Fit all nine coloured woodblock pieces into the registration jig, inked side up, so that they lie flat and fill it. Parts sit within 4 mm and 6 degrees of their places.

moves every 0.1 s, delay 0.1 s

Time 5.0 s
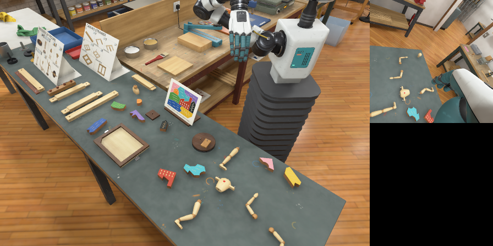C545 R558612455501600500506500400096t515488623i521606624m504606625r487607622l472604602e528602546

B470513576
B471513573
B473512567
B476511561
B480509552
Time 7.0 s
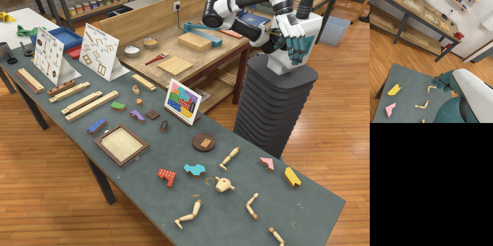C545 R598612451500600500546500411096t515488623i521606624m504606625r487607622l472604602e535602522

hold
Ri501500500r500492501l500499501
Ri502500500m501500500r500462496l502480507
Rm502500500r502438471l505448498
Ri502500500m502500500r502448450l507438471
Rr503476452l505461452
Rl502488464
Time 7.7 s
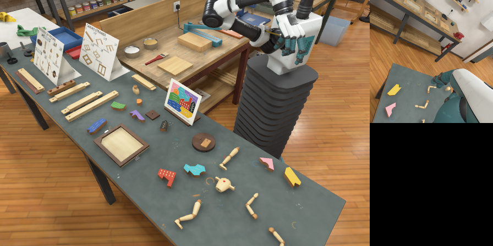C545 R598612452500600500546500411096t515488623i523605624m506606625r489544593l477550598e535602522

Rl500501484
Rr500500498
Rl500501497
R503498498
R502500495501501500500
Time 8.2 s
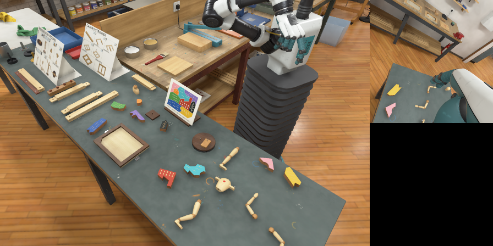C545 R598612452500600500546500411096t515488623i524605624m506606625r490540567l478539560e535602522

R501501492501503500500
R500503488502504500500
R500505485502504500500
R500507482502506501500
R499509480503507501500
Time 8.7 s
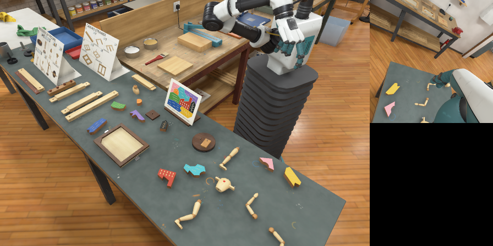C545 R597614448500600502541502409096t515488623i524605624m506606625r490540566l478539560e535604517

R498511477503509500500
R497514474503510500500
R497518471504511500500
R496521470504512500500
R495525469504514500500
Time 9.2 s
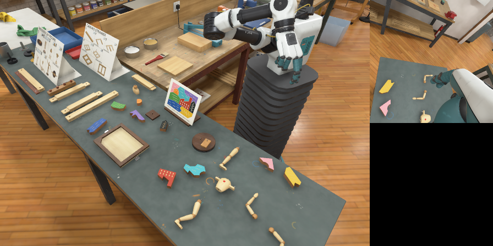C545 R594623435502600509525508404096t515488623i524605624m506606625r490540566l478539560e535609505

R495530468505516500500
R494535467505518500500
R493539468505520501500
R492545469505521501500
R490550472506523501500e509541476
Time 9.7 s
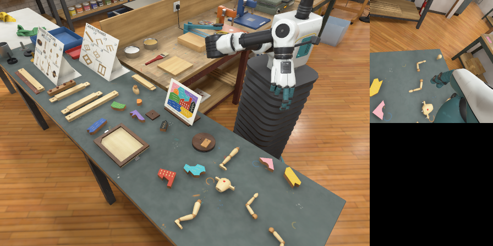C545 R591638421506599516500516401096t515488623i524605624m506606625r490540566l478539560e538624489

R490556475506524501500e511549477
R487561480506526503500e512550483
R486566486506528504500e513554488
R486569492506528504500
R488569498505525505500
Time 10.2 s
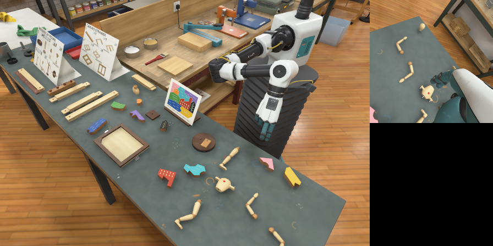C545 R583671409512596524454527415096t515488623i524605624m506606625r490540566l478539560e543647480

R491566501505519504500
R498558502505511502500
R507548499504501500500
R515540495502495500500
R519533492500492501500
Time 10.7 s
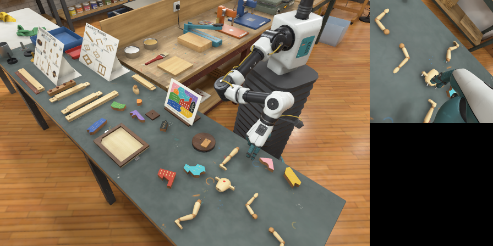C545 R582700409515595529437531429096t515488623i524605624m506606625r490540566l478539560e553673480

R519526491497494503500
R517521493495497505500
R516516495494499506500
R516513498494500507500
R517510500495500508500
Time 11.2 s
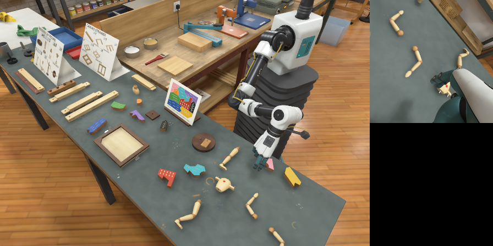C545 R590712405507597524441523423096t515488623i524605624m506606625r490540566l478539560e572693480

R518508502496501509500
R520507504497501509500
R521506506498501509500
R522504508498502508500
R523503508498505507500
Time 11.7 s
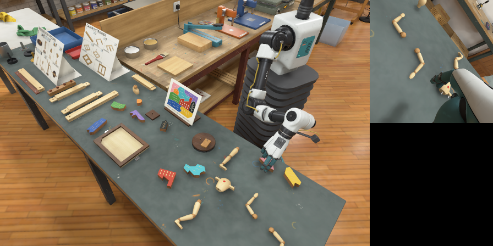C545 R598717406493598519437510423096t515488623i524605624m506606625r490540566l478539560e593704482

R526505507497508505500
R529507504496513502500
R533510501495517500500
R533510499494519498500
R530509498494518497500
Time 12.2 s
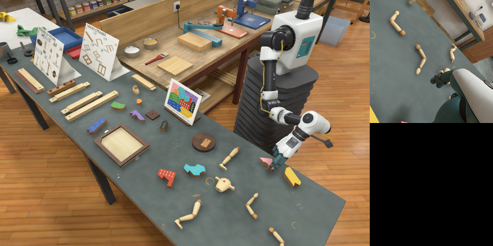C545 R612721408492599514423502437096t515488623i524605624m506606625r490540566l478539560e614708485

R526507497494516497500
R524506498494514498500
R522504499495513498500
R520503500495511498500
R517502499496509499500
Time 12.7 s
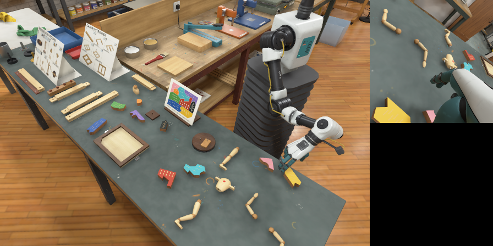C545 R625725406498600506409501459096t515488623i524605624m506606625r490540566l478539560e627706485

R515502500496507499500
R512500500497506499500
R510499501498505499500
R507499501498503500500
R505499501499502500500
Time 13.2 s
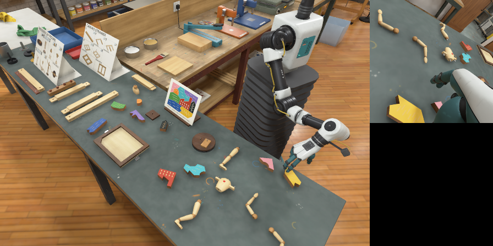C545 R631726405500600501405500469096t515488623i524605624m506606625r490540566l478539560e633705485

hold
hold
R500499502
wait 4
R500497502
R501496502
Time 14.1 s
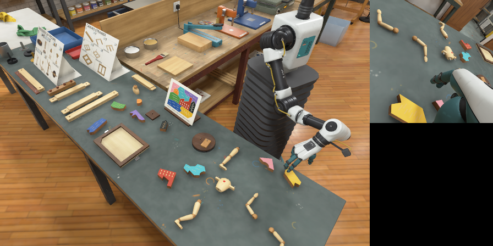C545 R632726405500600500405500470096t515488623i524605624m506606625r490540566l478539560e634704485

hold
hold
R500498502
hold
R499501501t500510501i500486501m500489500
R498507499499499501500t500512501i500485501m500488500
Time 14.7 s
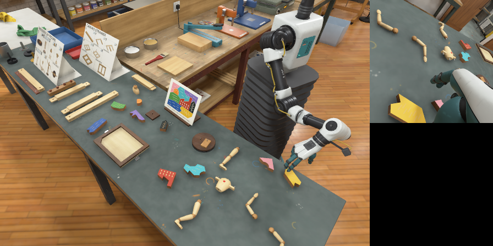C545 R632726405500600500405500470096t515488623i524605625m506606625r490540566l478539560e634704485

R497517499499499502500t500514501i500488500m500488500
R498528500t500512500m500488500
R499531501t500505500i500495500m500490500
R500525501t500505500i500495500m500495500
R500519501i500498500
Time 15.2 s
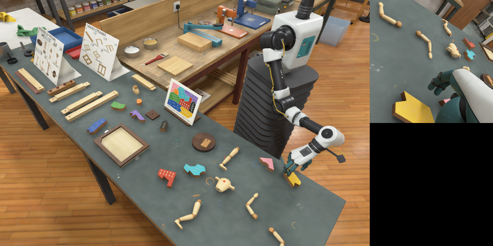C545 R631737405498600500405498469065t515506624i524587625m506586625r490540566l478539560e632706487

R501520501t500509500i499497500m500497500r500500498l501500499
R501522502t500504500i500495500m500495500r500500499l501500500
R501517501t500504500m500495500
R500510501t500504500i500495500m500495500r500500501
Ri500495500m500495500
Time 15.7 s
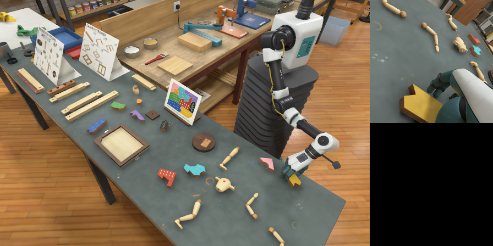C545 R631747404498600500405498469053t515513625i524581625m506581625r490540566l479539559e632707489

R500500502t500504500i500495500m500495500
Rt500504500i500495500m500495500
Rt500504500i500495500m500495500
Rt500499500i500495500m500499500
Rt500506499i500498500m500498499r500500499
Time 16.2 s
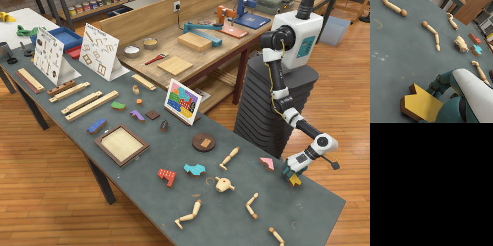C545 R631748405498600500405498469042t515517625i524574626m506574626r490540566l479539560e631708489

Rt501514498i499496499m500495498r500500497l500500497
Rt502521495i499493498m500492497
Rt502519496i499492498r500500497
Rt501519496i499490498m500490497r500500497l501500498
Ri499489498r500500497l501501498
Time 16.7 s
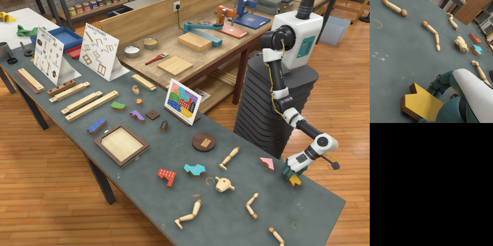C545 R631748405498600500405498469040t515519624i524574625m506574625r490540563l479540557e632708489

Rr500500497l500500498
Rr500500497l500500498
hold
R500497501r500501498l500501498
R500491501
R500483501
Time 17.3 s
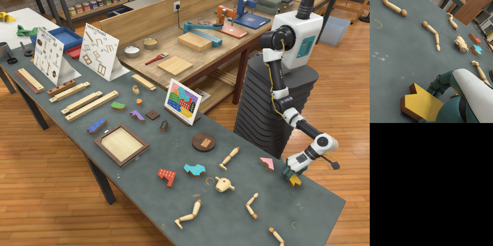C545 R631748405498600500405498469040t515519624i524574625m506574625r491540558l479540553e632708489

R497469500r499501499l500501499
R492459500
R478457497500499500500
R463465495500498500500r500501499l500500499
R447477492500496500500
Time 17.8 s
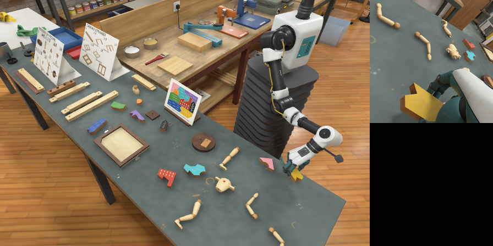C545 R627734404499600499405499469040t515519624i524574625m506574625r490541557l478542552e629707486

R438489491500494500500
R433495490500492500500
R433497489500490501500
R434497489500487501500
R434497489499485500500
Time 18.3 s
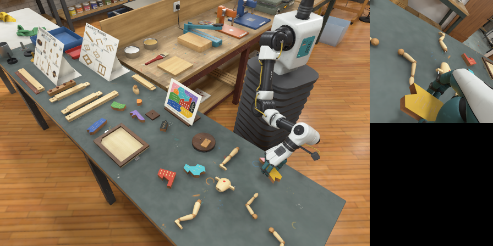C545 R597728398499600499409499459040t515519624i524574625m506574625r490542556l478542551e602707483

R434497490499484500500
R433497490500482500500
R433498490500480500500
R433498489499477500500
R434498489499475500500
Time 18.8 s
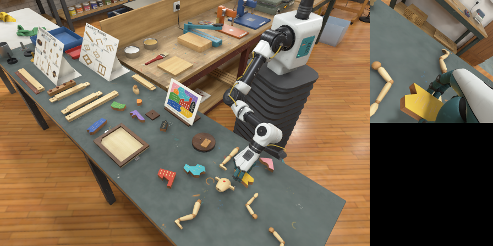C545 R567728393499600500423499437040t515519624i524574625m506574625r490542556l478542551e563693488

R435497489499474500500
R438497489500474500500
R445496490499476500500
R458496493499481500500
R473497496498488501500
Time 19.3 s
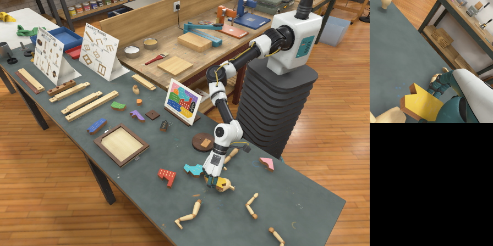C545 R533728387500600500460499409040t515519624i524574625m506574625r490542556l478542551e541664490

R488498499499494501500
R496498501
hold
R501498503
hold
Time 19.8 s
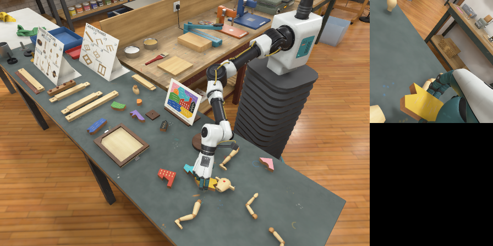C545 R525728385499600498470498404040t515519624i524574625m506574625r490542556l478542551e542663489

hold
B500499499
B499496496
B497491492
B495486487
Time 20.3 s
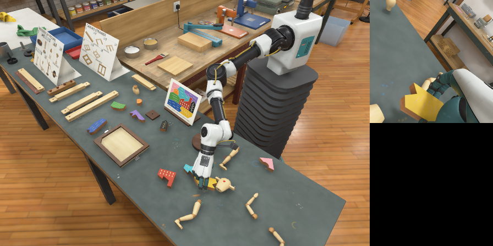C545 R524728386499600498470498405040t515519624i524574625m506574625r490542556l478542551e540663489

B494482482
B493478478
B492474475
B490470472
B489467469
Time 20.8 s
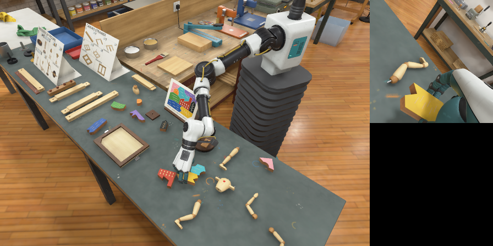C545 R504728392499600498464498407040t515519624i524574625m506574625r490542556l478542551e526663496

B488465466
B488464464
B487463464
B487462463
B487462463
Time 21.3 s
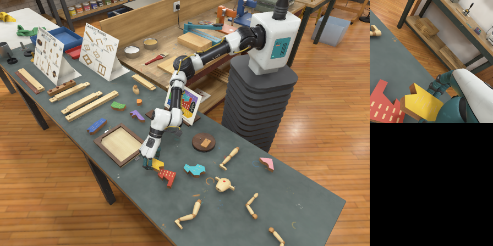C545 R463728411499600499452498413040t515519624i524574625m506574625r490542556l478542551e500663510

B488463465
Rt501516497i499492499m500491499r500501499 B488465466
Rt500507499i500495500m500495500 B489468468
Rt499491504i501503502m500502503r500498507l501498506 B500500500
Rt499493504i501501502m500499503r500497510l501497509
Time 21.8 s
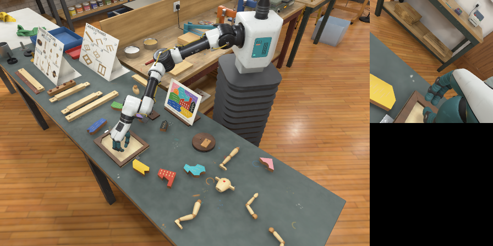C545 R425729435499600499440498420008t516539621i523562624m506562623r490543556l478542551e475662528

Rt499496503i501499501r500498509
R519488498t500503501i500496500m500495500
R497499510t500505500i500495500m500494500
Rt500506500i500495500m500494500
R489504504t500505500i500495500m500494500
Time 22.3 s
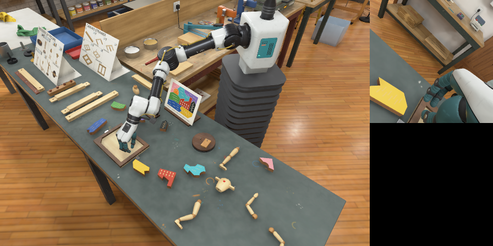C545 R436726430497600499443498418010t515535625i524561625m506559626r490540566l479539560e479660525

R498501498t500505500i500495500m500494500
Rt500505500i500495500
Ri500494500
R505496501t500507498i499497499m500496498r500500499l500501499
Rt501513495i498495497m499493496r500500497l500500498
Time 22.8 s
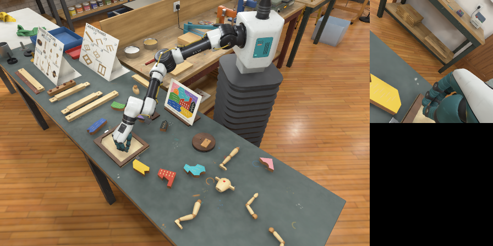C545 R432728430499600499442498418000t515542625i524553626m506552626r490540566l479539560e479662524

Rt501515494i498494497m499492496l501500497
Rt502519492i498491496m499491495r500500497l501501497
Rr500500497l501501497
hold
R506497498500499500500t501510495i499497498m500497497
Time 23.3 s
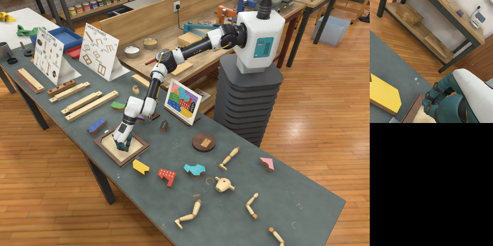C545 R432729430499600499442498418000t515545624i523552625m506550625r490540562l479540556e479663524

R511497494500496500500t500490500i502511501m500512501r500500502l500500502
R519500486500492499500t500473502i502528502m500531503r500501504l500499504
R527504478501488499500t500468502m500533502
R528507476501487499500t499472500i499520499m500521499r500500502
R524507480501490500500i499510499m500508498r500500502l500500501
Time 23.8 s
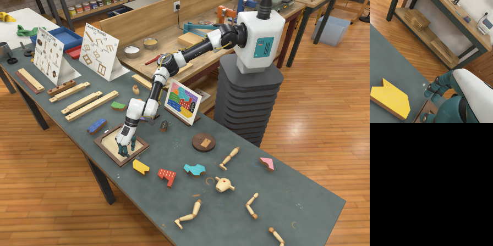C545 R438729425500600499450499413038t515523625i525576627m506577628r490541564l479539558e483670521

R515505489500494500500i499505499
R507502496500497500500t500498500
R502499500
hold
hold
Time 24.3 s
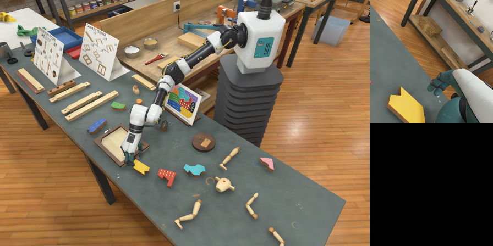C545 R444732419501600500460500408062t515508624i524585626m506585626r490540566l479539559e488676515

hold
R501500501
R500513502499501501500
R500527503
R500532502499500501500
R501528501t500505500i500496500m500495500
